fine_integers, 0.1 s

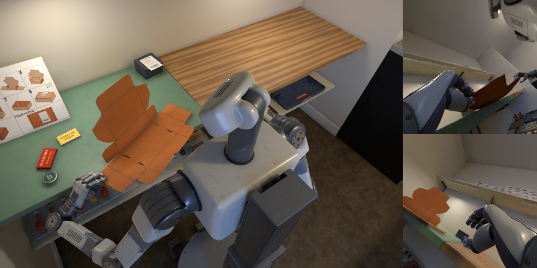R 378 -361 924, 73 57 -38, 29 23 93, 30, tips 15 24 124, 21 69 125, 4 69 125, -13 70 122, -28 71 109. L 439 316 881, 26 -94 -21, -7 20 -98, 0, tips 15 -39 124, 21 -51 125, 4 -51 124, -13 -50 121, -28 -50 109. Base. Camera -243 343 1873, 51 -38 -77, -57 -82 3
37848,-36068,92364,9898,20353,13703,3002,1502,2430,12401,2087,6918,12528,382,6946,12544,-1252,7023,12187,-2766,7144,10939,43936,31551,88088,-3297,23051,-18588,0,1464,-3892,12449,2062,-5050,12544,413,-5080,12435,-1257,-4952,12124,-2801,-4978,10920,0,0,0

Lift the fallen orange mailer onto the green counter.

37846,-36069,92364,9898,20351,13704,3018,1523,2355,12445,2085,6921,12526,384,6949,12540,-1251,7026,12184,-2765,7158,10940,43901,30561,86544,-3310,22638,-18907,0,1681,-7786,10346,1744,-2129,10770,474,-4622,12217,-1148,-4403,11839,-2796,-4974,10920,-8,0,0
